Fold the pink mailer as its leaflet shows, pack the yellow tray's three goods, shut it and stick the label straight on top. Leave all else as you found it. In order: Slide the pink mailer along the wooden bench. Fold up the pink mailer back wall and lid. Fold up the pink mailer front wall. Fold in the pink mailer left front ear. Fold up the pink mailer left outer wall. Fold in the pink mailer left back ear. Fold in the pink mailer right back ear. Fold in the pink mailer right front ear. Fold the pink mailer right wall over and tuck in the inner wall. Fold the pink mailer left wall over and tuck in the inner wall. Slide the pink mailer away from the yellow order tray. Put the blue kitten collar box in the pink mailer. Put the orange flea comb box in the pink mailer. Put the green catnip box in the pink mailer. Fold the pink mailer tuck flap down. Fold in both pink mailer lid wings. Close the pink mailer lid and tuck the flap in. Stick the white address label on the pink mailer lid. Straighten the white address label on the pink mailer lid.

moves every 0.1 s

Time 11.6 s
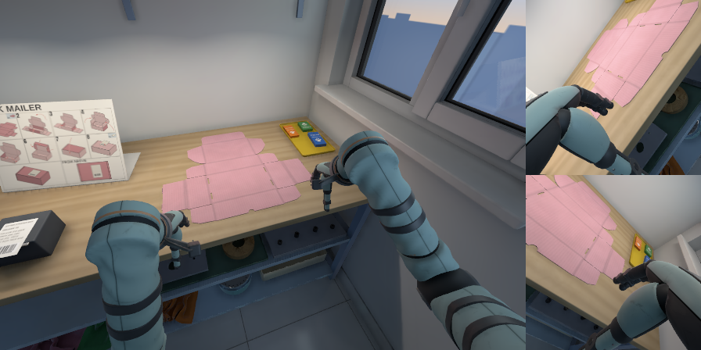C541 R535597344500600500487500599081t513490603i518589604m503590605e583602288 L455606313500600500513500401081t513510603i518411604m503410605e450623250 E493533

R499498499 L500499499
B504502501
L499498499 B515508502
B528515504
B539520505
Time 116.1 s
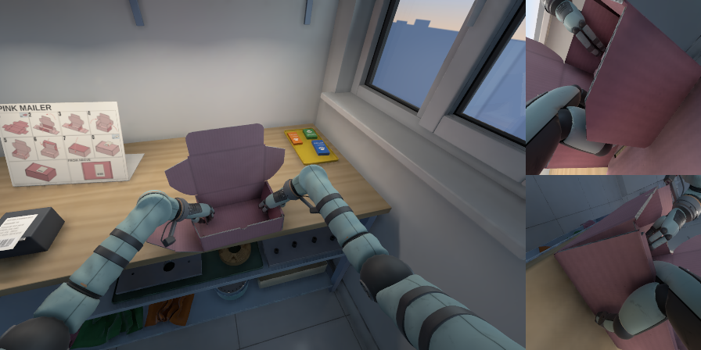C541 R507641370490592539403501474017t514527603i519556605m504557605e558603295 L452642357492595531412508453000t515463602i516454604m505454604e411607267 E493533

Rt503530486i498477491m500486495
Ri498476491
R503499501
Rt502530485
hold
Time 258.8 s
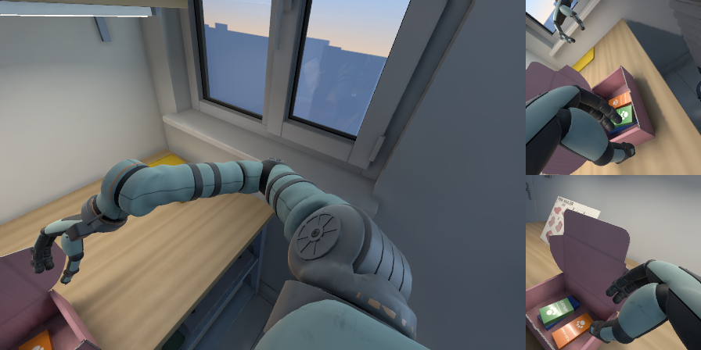C539 R419594292477580445405494531036t513515605i518564605m504563605e509583350 L384604211500600500471500404028t512480605i518440605m503440605e414565125 E441537

B510515456
B508512464
B505509473
B503506483
B502503493
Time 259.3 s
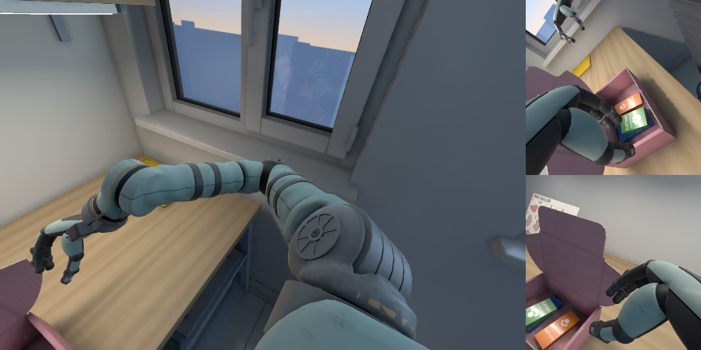C539 R419594291477580445405494531036t513515605i518564605m504563605e511583349 L384604211500600500471500404028t512480605i518440605m503440605e411565127 E441537

hold
hold
hold
E511501
E532504
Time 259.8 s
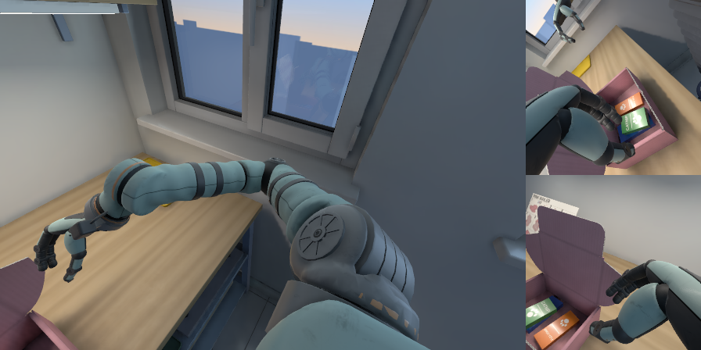C539 R420594293476580445406494533036t513515605i518564605m504563605e513583348 L383604214500600500469500405028t512480605i518440605m503440605e408565129 E442537

E562507
E593510
E620513
E641515
E654516
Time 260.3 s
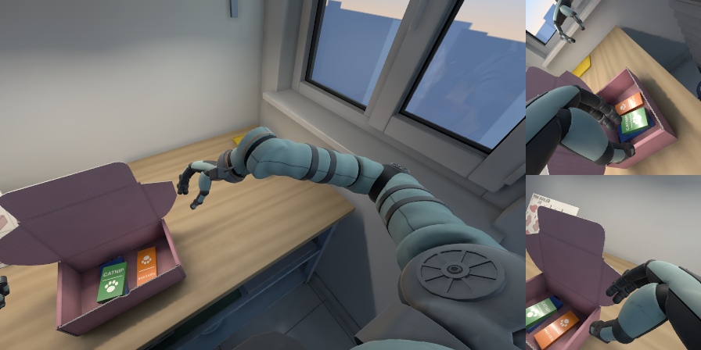C545 R469591326450580467440494580036t513515605i518564605m504563605e577581321 L395602280500600500422500438028t512480605i518440605m503440605e369563195 E475540

E658516
E652516
E637515
E615512
E586509
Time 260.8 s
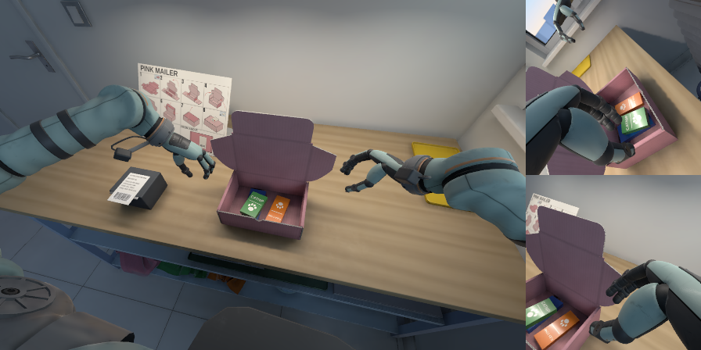C550 R546589320441580511511494599036t513515605i518564605m504563605e620579242 L460600338500600500400500509028t512480605i518440605m503440605e383561294 E519545

E553505
hold
hold
hold
hold
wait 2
